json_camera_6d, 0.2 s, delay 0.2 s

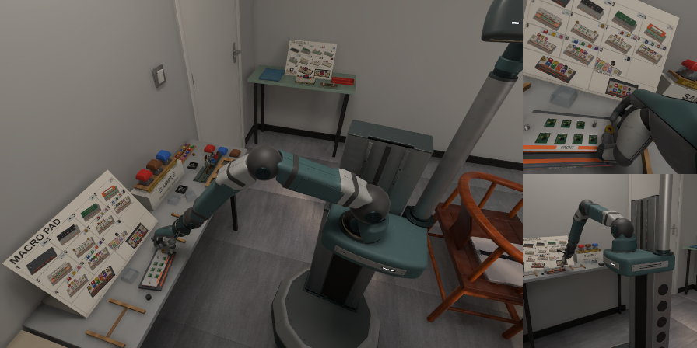R -381 301 1039, -22 91 36, -84 -36 40, 13, tips 16 27 106, 17 67 108, 7 43 71. Base. Camera 1691, 1 -76 -65
{"arm": {"position": [-0.381, 0.301, 1.039], "rotation": [-0.492, 0.216, -0.844, -0.843, -0.362, 0.398], "gripper": 0.013, "thumb": [0.016, 0.027, 0.106], "index": [0.017, 0.067, 0.108], "middle": [0.007, 0.043, 0.071]}, "base": [0.000, 0.000, 0.000]}

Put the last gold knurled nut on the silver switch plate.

{"arm": {"position": [-0.380, 0.297, 1.037], "rotation": [-0.500, 0.209, -0.840, -0.838, -0.361, 0.409], "gripper": 0.013, "thumb": [0.016, 0.028, 0.106], "index": [0.017, 0.066, 0.108], "middle": [0.007, 0.043, 0.073]}, "base": [0.000, 0.000, 0.000]}
